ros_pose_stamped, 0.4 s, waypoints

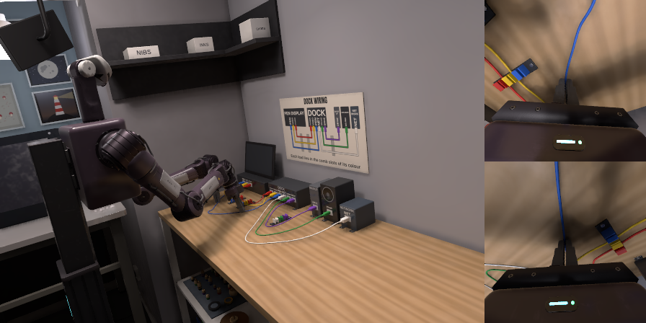R 576 -8 17, 20 -19 -96, 69 73 0, 3. L 579 217 15, 4 6 -100, -76 65 0, 3. Base. Camera -169 -1217 554, 53 82 -22, 81 -57 -15
right_pose: {position: {x: 0.5764, y: -0.0085, z: 0.0168}, orientation: {x: 0.367, y: 0.920, z: -0.051, w: 0.129}}
right_gripper: {position: 0.0026}
left_pose: {position: {x: 0.5789, y: 0.2170, z: 0.0151}, orientation: {x: -0.420, y: 0.907, z: 0.016, w: 0.032}}
left_gripper: {position: 0.0027}
base: {forward: 0.0000, left: 0.0000, turn_left: 0.000}

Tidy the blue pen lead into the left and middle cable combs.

right_pose: {position: {x: 0.5776, y: -0.0138, z: 0.0467}, orientation: {x: 0.386, y: 0.913, z: -0.052, w: 0.124}}
right_gripper: {position: 0.0000}
left_pose: {position: {x: 0.5829, y: 0.2207, z: 0.0468}, orientation: {x: -0.451, y: 0.892, z: 0.016, w: 0.031}}
left_gripper: {position: 0.0004}
